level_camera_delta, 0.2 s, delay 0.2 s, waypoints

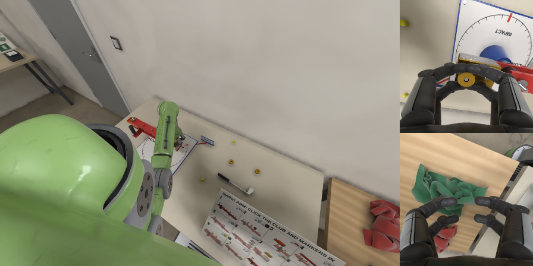R 653 661 -235, 0 100 0, -98 0 21, 28, tips 18 -22 130, 18 22 130, -18 22 130, -18 -22 130. L -142 698 468, -1 100 0, -94 -1 35, 0, tips 18 6 130, 18 -5 130, -18 -6 130, -18 6 131. Base. Camera 856, 0 79 61, 100 0 0

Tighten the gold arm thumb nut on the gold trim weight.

R500500499500499500501t500500500i500501500m500500500r500500500 L500500500499569500501t500492495i500513491m500513491r500487491 B500500500
